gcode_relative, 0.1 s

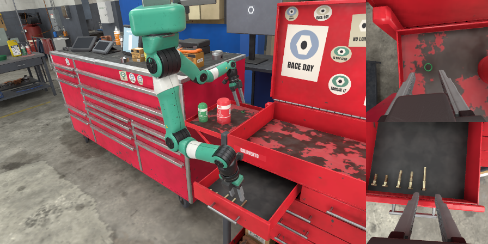R 224 -364 112, 25 22 -94, 66 -75 0, 34. L 455 346 191, 22 -26 -94, -76 -65 0, 50. Base. Camera -1 -1096 827, 5 89 -45, 99 -10 -8

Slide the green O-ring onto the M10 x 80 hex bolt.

T1 G91 G1 X0.2 Y0.2 Z-0.3 A0.0 B0.0 C0.2 S33.6
T2 G91 G1 X0.0 Y0.0 Z0.0 A0.0 B0.0 C0.0 S49.5
